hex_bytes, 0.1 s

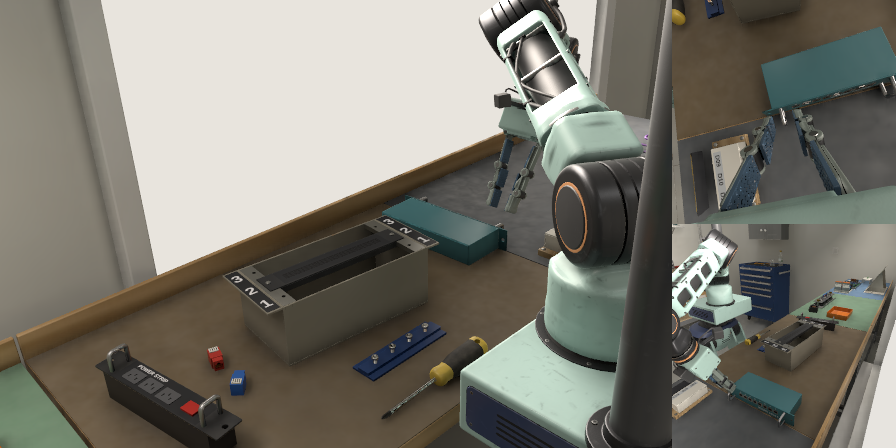R 279 554 1201, -36 88 -31, -65 0 76, 30. Base. Camera 639, -3 44 90, 100 6 0

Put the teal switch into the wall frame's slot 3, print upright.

7FA7FC7FD7FD80C7F7C8A800800800
